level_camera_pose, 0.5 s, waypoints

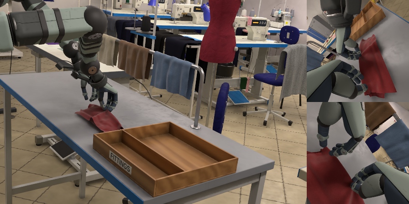R -136 483 1416, -1 100 0, 67 1 74, 0, tips 13 37 102, 17 48 104, 4 47 105, -11 44 102. L -209 470 1486, 0 100 -1, -91 0 41, 11, tips 13 -28 104, 18 -51 105, 3 -51 105, -10 -51 102. Base. Camera 1354, 3 30 95, 100 -9 0
R466621604499600500567501574000t500500500i500500500m500500500r500500500 L448618621500600499409500541011t500500500i500500500m500500500r500500500 B500500500

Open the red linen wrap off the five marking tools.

R466621604500600499568501574000t500502499i500498499r500501500 L448617621500600499409500541011i500501500m500501499
